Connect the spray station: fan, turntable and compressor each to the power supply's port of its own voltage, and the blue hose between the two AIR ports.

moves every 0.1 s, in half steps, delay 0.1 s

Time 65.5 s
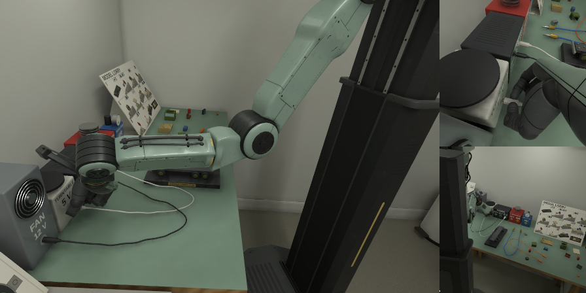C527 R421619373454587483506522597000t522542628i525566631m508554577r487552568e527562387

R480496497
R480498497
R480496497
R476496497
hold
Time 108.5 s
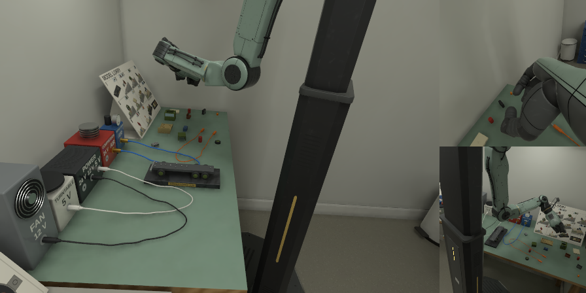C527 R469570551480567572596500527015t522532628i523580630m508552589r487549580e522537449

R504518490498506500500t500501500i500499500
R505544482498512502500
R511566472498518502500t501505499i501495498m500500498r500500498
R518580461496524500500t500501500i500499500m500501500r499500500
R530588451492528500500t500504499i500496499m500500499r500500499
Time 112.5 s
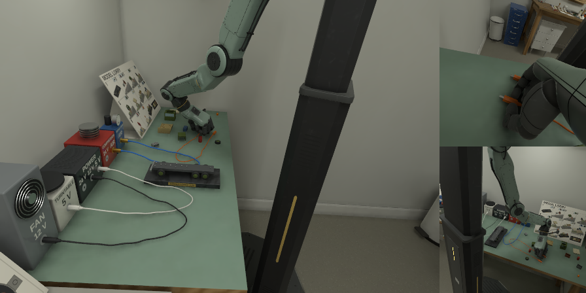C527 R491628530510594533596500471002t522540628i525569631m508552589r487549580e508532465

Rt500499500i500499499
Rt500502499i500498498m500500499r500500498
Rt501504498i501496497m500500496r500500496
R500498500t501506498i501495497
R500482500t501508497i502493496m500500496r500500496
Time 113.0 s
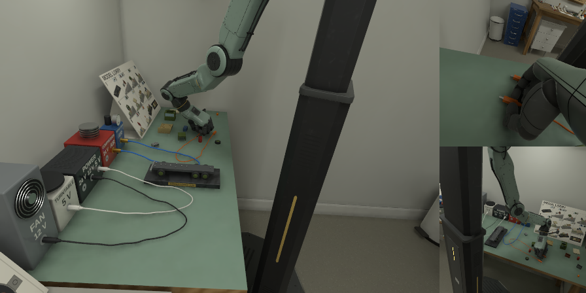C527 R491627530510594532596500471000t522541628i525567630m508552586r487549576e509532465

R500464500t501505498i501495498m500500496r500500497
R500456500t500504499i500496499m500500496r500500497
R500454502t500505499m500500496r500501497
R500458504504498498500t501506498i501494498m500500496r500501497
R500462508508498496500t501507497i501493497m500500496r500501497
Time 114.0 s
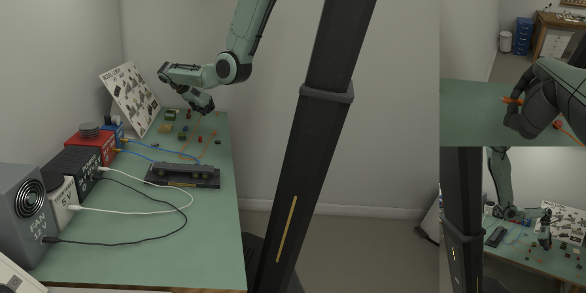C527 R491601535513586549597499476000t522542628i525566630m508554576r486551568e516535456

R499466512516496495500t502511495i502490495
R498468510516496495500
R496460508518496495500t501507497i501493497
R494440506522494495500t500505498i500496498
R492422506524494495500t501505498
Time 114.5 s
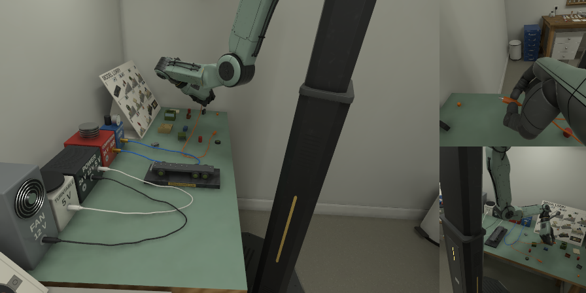C527 R490589538514577563598498481000t522541628i525566631m508554576r486551567e518536453

R490420502522492495500i501495498
R490428498518492497500t501507497i501494497
R490446496510494500500t501508497i501493497
R492462496504496500500t502509496i502492496
R492468494504494500500t501507497
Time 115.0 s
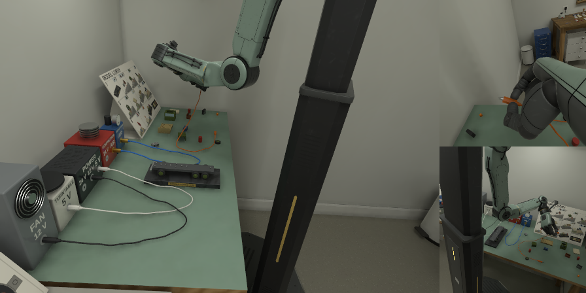C527 R488570539511567574599499487000t522542628i525567631m508554576r486551567e521537449

R490464490506494500500t501505498i501495498
R487450483516492497500
R485436479526490493500
R485436475534488491500
R485444475538490492500t501507497i501494497
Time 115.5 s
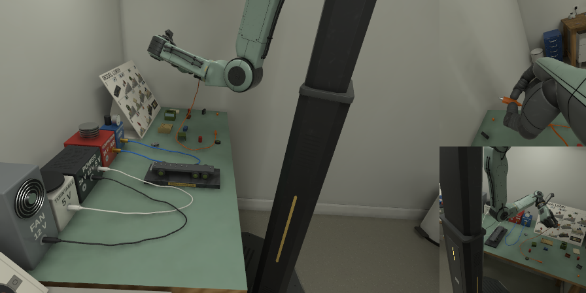C527 R484554534506552585600496496000t522541629i525567631m508554576r486551567e525538445

R487456479534492495500t501508496i501493496
R489468482526492495500t501509496i501492495
R494482490516496497500t502510495i502491495
R498494498t502509496i502492496
Rt502508496i501493496
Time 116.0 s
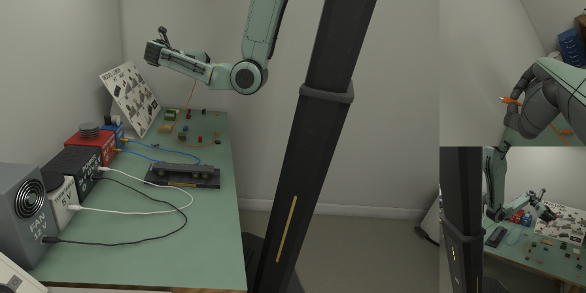C527 R481546531503534594600494499000t522542629i526566631m508554576r486551567e528538443

Rt501505498i500496498
hold
hold
hold
hold
R486502489498492498500
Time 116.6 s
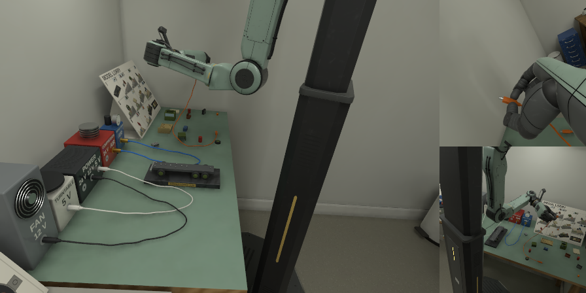C527 R481546531503534594600494499000t522542629i525567631m508554576r486551567e528538443

R469502473498484494500
R452504458498474490500
R440506445495466486500
R433506431495460484500
R431506421497456482500t501506497i501494497
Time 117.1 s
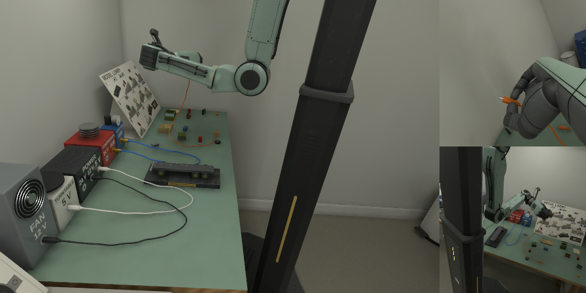C527 R471547522488537592597486518000t522542629i525567631m508554576r486551567e531538441

R434506413499456482500t501507497
R438508409497454482500t501508496i501493496
R442516408495452482500i501492496
R448524408493452482500t502509496i502491496
R454536410489454482500
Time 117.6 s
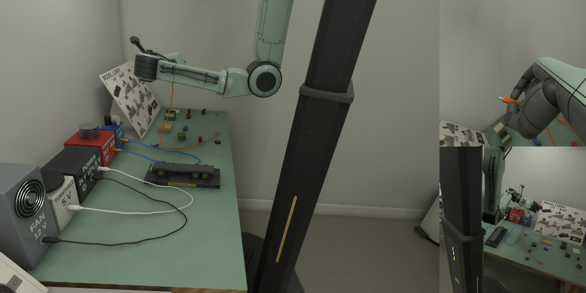C527 R451551495456545578575471559000t522542628i525567631m508554576r486551567e541538441

R460546416483456485500
R471552431477462487500
R480552449476472491500
R488542464480482493500
R493530476484488495500
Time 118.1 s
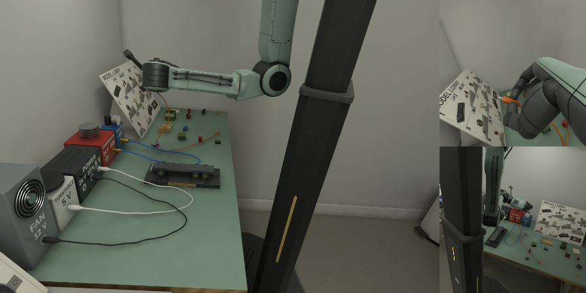C527 R442563476442561554550474583000t523542629i526566631m508554576r486551567e545538443

R493528480486490497500
R495532478484490497500t501508496i500493496
R494546464480486493500t501505497i500496497
R494560450476484489500t501506497i500495497
R495570438477482483500i501496498
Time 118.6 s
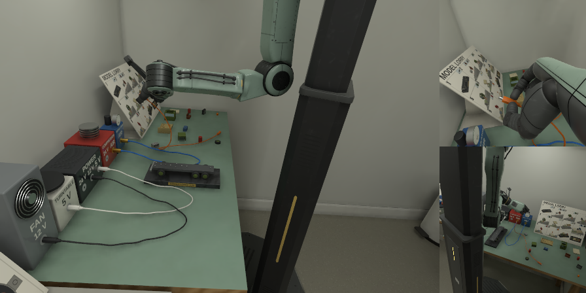C527 R440575466440572535538488592000t523541629i525566631m508554576r486551567e547537444

R497572432481480479500i501495497
R501566436487482481500t501507497i501494497
R506556448493484482500t501508496i501493496
R506540464495488484500t501509496i501492496
R505526476497492488500
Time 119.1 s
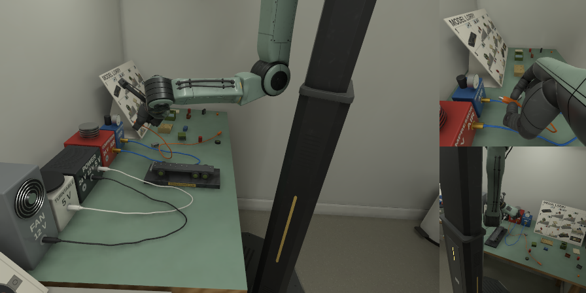C527 R440592450448584518523494597000t523542628i525566631m508554576r486551567e544538445

R505524478500492490500t501508496i501493496
R505530476501492488500t501505498i501495498
R507544466503490484500t501504498i501496498
R508558458503486480500
R502560462503488482500t501505498
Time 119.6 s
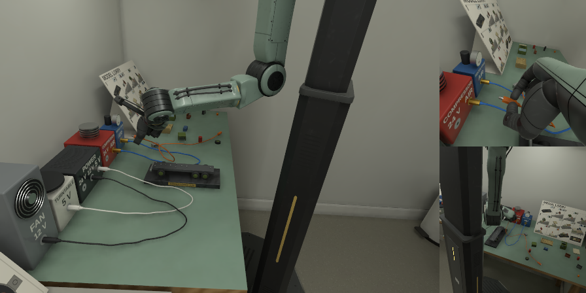C527 R443603441459590515512490599000t523541628i525567631m508554576r486551567e538538442

R493552474501492488500t501506497i501495497
R489538486t501507497i501494497
R488526497498498498500t501508497i501493497
R482526501t501509496i501492496
R474526501t501506497i501495497
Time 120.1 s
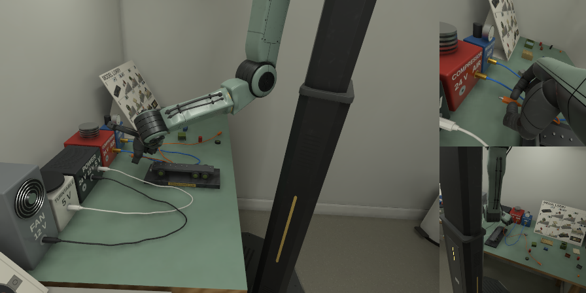C527 R441615436466593514506487599000t523542628i525567631m508554576r486551567e533538439

R472518501t501505498i501496498
R472508499t501506497i501495497
R484502499t500505498i500496498
Rt500504498
Ri501496498
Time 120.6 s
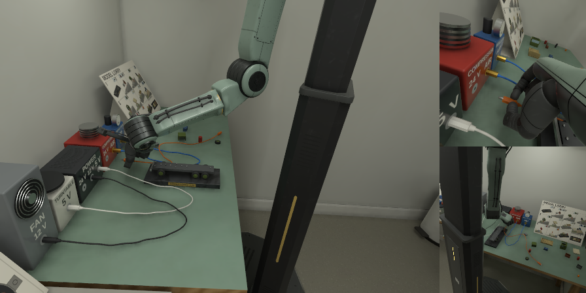C527 R434619436466593513506488599000t522542629i525567631m508554576r486551567e526538436

Rm500500501r500500501
hold
R498500500
R490500500
R482498501500500498500
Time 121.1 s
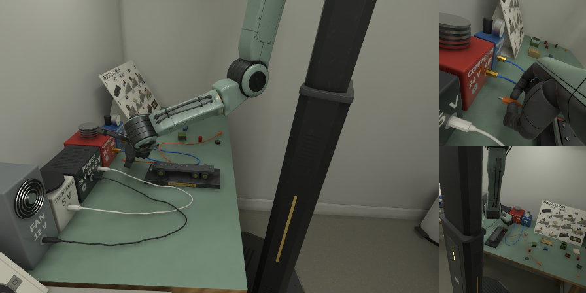C527 R434619436466593513506488599000t522542629i525567631m508554577r486551568e526538436

R478498501
R476500501500502498500
R476500501500502496500
R476498501
R476498501500500498500
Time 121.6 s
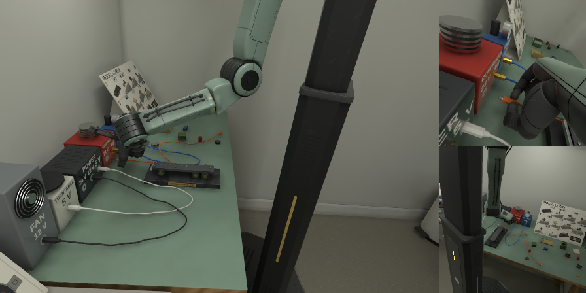C527 R429619436468594514506488599000t522542629i525567631m508554577r486551568e520537433

R478500501
R480498499
R482500501
R482498501
R486500501
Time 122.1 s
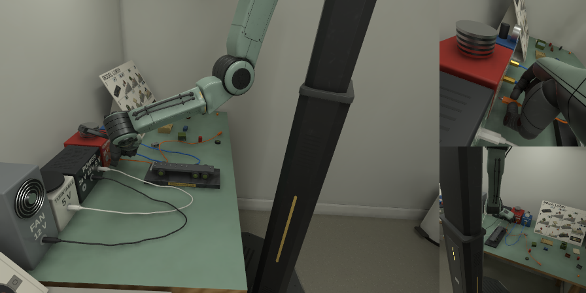C527 R423619436469594513506488599000t522542629i525567631m508554577r486551568e515536431

R490500500
R490498498t502505498i501495498
Rt502506497i501494497m500500499r500500499
Rt502507497i501493497
R494500500t502508496i501493496
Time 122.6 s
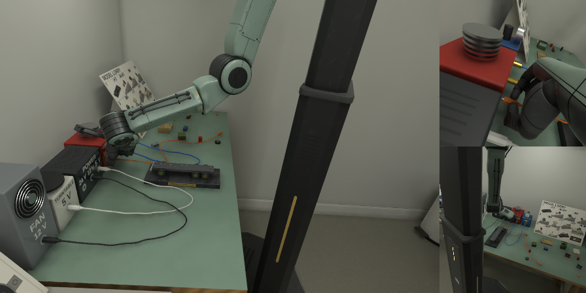C527 R421619436469594514506488599000t521542628i525567631m508554576r486551568e513535430

Rt502509496i501492496
Rt503509496i502491495
Rt503511495i502489494
R492498498t504518491i503484490m500500501r500500501
R488498497t504521489i504481488
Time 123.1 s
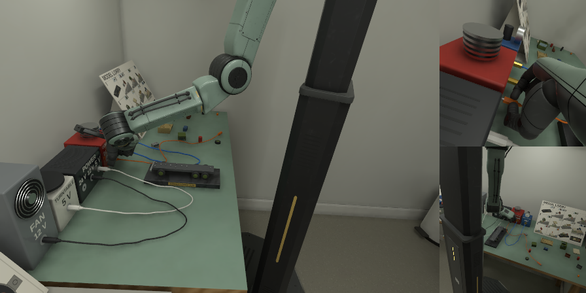C527 R421619436469594514506488599000t521542628i525567631m508554576r486551567e513535430

R484496497t504521488i504480487
R482496497500500500500m500500499r500500499
R480496497t505521488
R480498499
R480498499
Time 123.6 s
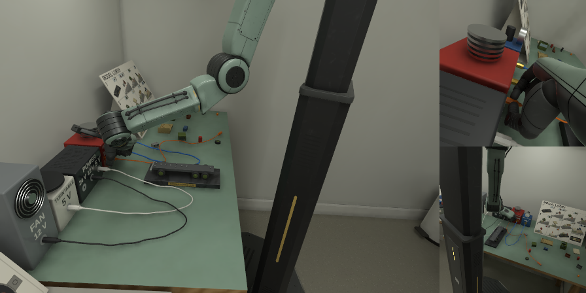C527 R419619436469594514506487599000t520543628i525567631m508554576r486551567e510535429

R478496497
R476496497
hold
hold
hold
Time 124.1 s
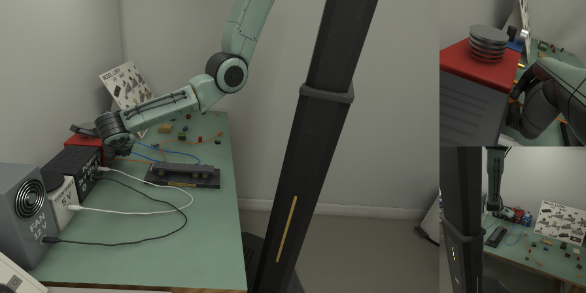C527 R419619436469594514506487599000t519543628i525567631m508554576r486551567e509535429

R484498497
R488496499
R492496498
R496498498
R500498498
R502496498
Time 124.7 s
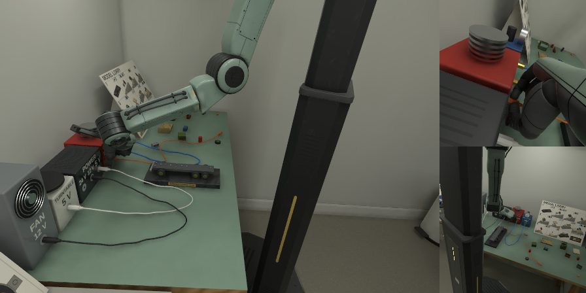C527 R419618436469594514506488599000t519543628i525567631m508554576r486551567e510535429

hold
hold
R498498498t503515492i503484490
Rt501505498i501494497
R496498498t500499500i501500500
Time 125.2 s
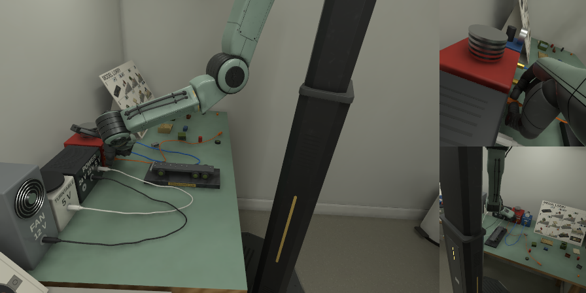C527 R419618436469594514506488599000t520543628i525567632m508554576r486551567e511535429

Ri500501500
Rt501499500
R502498500t500499500i499501500
R514482499t500497500i500502499
R526466499t500493500i499508499m500499504r500499503
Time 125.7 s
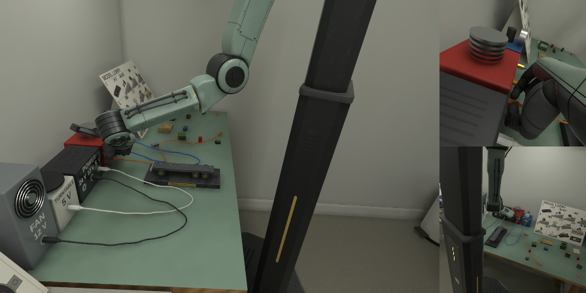C527 R420616435469594514506488599002t520541628i524570632m508554576r486551567e512535430

R532462501t502491502i499509499m500499507r500497507
R530466503500502500500t502495500m500500507r500498509
R527468513500506502500t501499500m500500507r500499507
R527466525500510506500t501501499m500500506r500500505
R528462547501520514500m500500505
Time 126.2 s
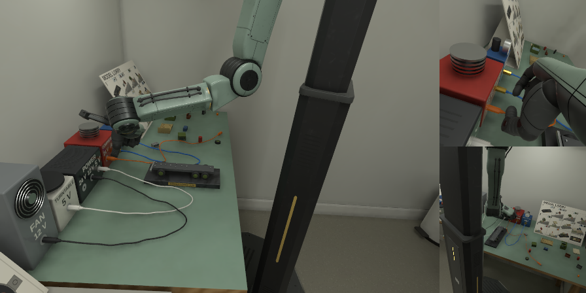C527 R427606438467593515510488599012t522534629i523578631m508553586r487549578e523537435

R529458565501528522500m500500503r500500502
R527464565501528522500
R522472553501524518500
R516482541501518514500
R511486534503516512500
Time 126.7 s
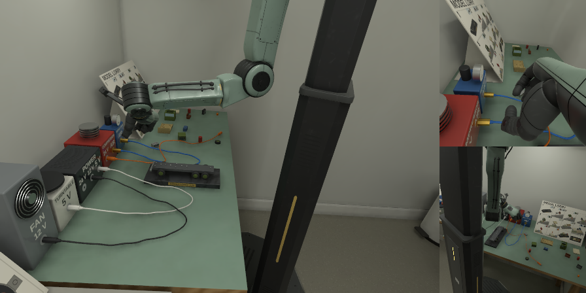C527 R433597453456587522533493594012t522534628i523579631m508553589r487549580e531538439

R518482543503522512500
R529478563503530516500
R542476582503540518500
R554476596503548516500
R562482597503552512500
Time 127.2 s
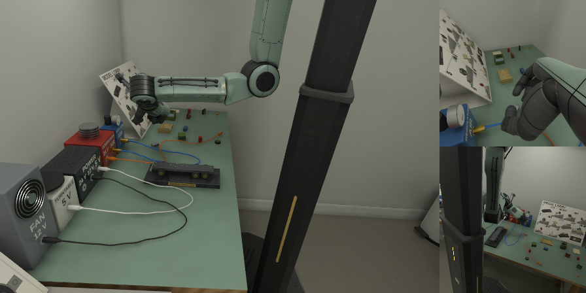C527 R443591473453580538562499578012t522534628i523579631m508553589r487549580e537538441

R564488589504552508500
R559494572504546504500
R548498552502536502500
R533500535502526500500
R525500523502518500500
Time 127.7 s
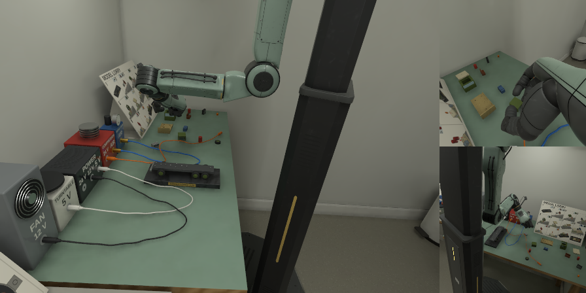C527 R457589492467577555587501550012t522534628i523579631m508553589r487549580e536538440

R527500525500520500500
R537502532500526498500
R558508546498538496500
R576514557494548496500
R584522554490552496500
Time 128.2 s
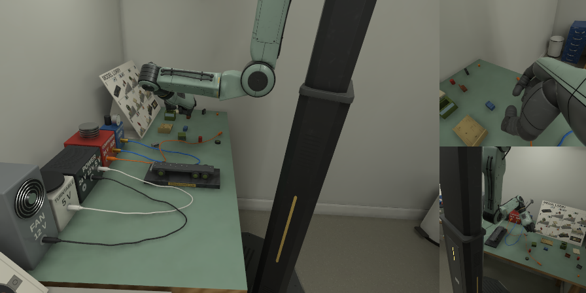C527 R469590501483578560596501526012t522534628i523579631m508553589r487549580e535538440

R586530548486552497500
R584538540480548499500
R581546533476544501500
R577550527472542503500
R571554523470542505500
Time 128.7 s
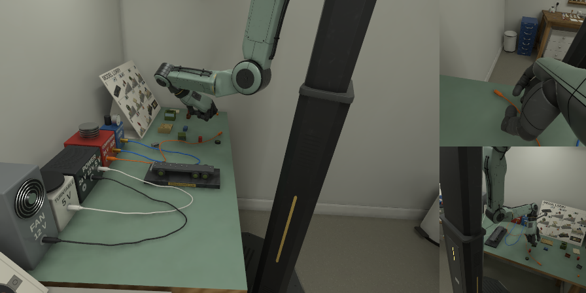C527 R496603513509590543597501477012t522534628i523579631m508553589r487549580e529538444

R563554517472538507500
R549550514478528507500
R534546511486518505500
R518538507494510502500
R508528506
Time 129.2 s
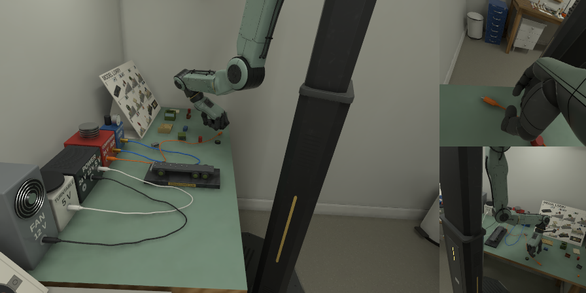C527 R508616516512596525589500455012t522534628i523579631m508553589r487549580e526537450

hold
R500502502
hold
hold
R509512514502500500500
R517526527504502498500
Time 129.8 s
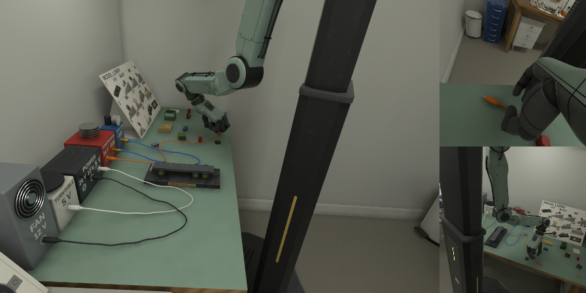C527 R508618517513596524589500455012t522534628i523579631m508553589r487549580e525537451

R521532533504502498500
R519532531504500498500
R511526520
R504522506
hold
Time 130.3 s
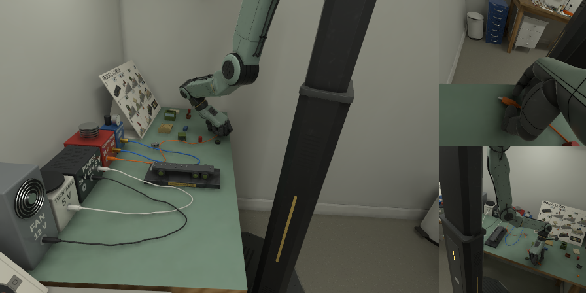C527 R513627524514595527589500454012t522534628i523579631m508553589r487549580e521536458

R500502500
hold
hold
Rt500503500i500496500
Rt500504500i500495500
R500502498i501495500
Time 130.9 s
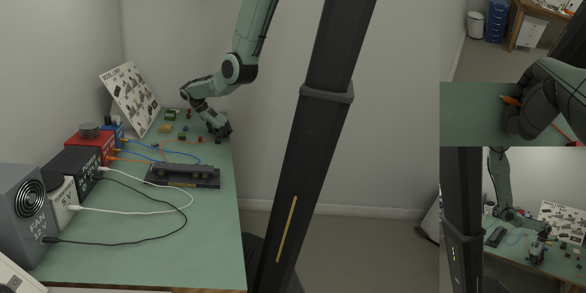C527 R513628524514595527589500454008t523537628i524575631m508553589r487549580e521536458

Rt500503500i501495500
Ri500495500
Ri500495500
Rt499502500i500495500
Rt499503500i500499500
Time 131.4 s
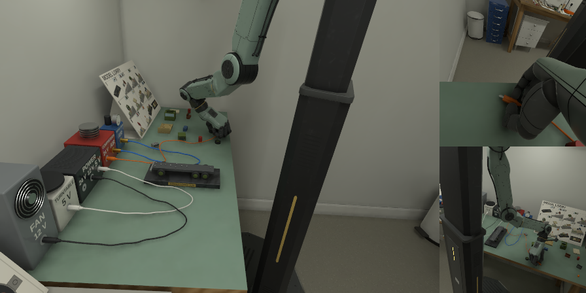C527 R513628524514595527589500454002t523540628i524568631m508553589r487549580e521536458

Rt499500500i500499499
Rt500502499i501497498m500500498r500500498
Rt500504498i501495497m500500496r500500496
R502490500t501507497i502493496
R504470498t501507497i501493496m500500496r500500496
